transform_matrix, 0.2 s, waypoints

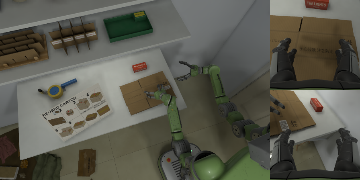R 745 -126 97, 54 67 -51, 84 -45 30, 126, tips 18 -74 147, 18 74 147, -18 74 147, -18 -74 147. L 673 136 60, 70 7 -71, 10 -100 -1, 126, tips 18 74 147, 18 -74 147, -18 -66 149, -18 73 147. Base. Camera 187 501 1335, 39 -16 -91, -35 -93 1
right matrix: 0.029 0.842 0.539 0.745 0.588 -0.451 0.672 -0.126 0.809 0.297 -0.508 0.097; gripper: 0.126; thumb: 0.018 -0.074 0.147; index: 0.018 0.074 0.147; middle: -0.018 0.074 0.147; ring: -0.018 -0.074 0.147
left matrix: 0.704 0.098 0.703 0.673 0.065 -0.995 0.074 0.136 0.707 -0.006 -0.707 0.060; gripper: 0.126; thumb: 0.018 0.074 0.147; index: 0.018 -0.074 0.147; middle: -0.018 -0.066 0.149; ring: -0.018 0.073 0.147
base: 0.000 0.000 0.000

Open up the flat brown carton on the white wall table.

right matrix: 0.029 0.841 0.540 0.744 0.588 -0.451 0.672 -0.126 0.808 0.298 -0.508 0.097
left matrix: 0.713 -0.051 0.699 0.677 -0.118 -0.992 0.048 0.178 0.691 -0.116 -0.714 0.076; middle: -0.018 -0.074 0.147
